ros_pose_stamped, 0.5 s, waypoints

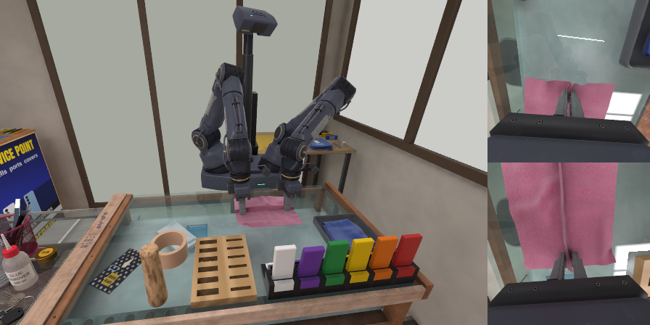R 459 -52 934, 0 6 -100, 100 6 0, 14. L 448 112 933, 0 0 -100, 100 6 0, 5. Base. Camera 1122 -107 1405, -91 8 -40, 8 100 2
right_pose: {position: {x: 0.4589, y: -0.0524, z: 0.9340}, orientation: {x: -0.684, y: -0.729, z: -0.023, w: 0.023}}
right_gripper: {position: 0.0138}
left_pose: {position: {x: 0.4481, y: 0.1122, z: 0.9334}, orientation: {x: -0.686, y: -0.728, z: -0.001, w: 0.000}}
left_gripper: {position: 0.0046}
base: {forward: 0.0000, left: 0.0000, turn_left: 0.000}

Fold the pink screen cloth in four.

right_pose: {position: {x: 0.4586, y: -0.0523, z: 0.9320}, orientation: {x: -0.684, y: -0.728, z: -0.024, w: 0.026}}
right_gripper: {position: 0.0080}
left_pose: {position: {x: 0.4481, y: 0.1122, z: 0.9314}, orientation: {x: -0.686, y: -0.728, z: 0.004, w: -0.001}}
left_gripper: {position: 0.0040}
base: {forward: 0.0000, left: 0.0001, turn_left: 0.000}
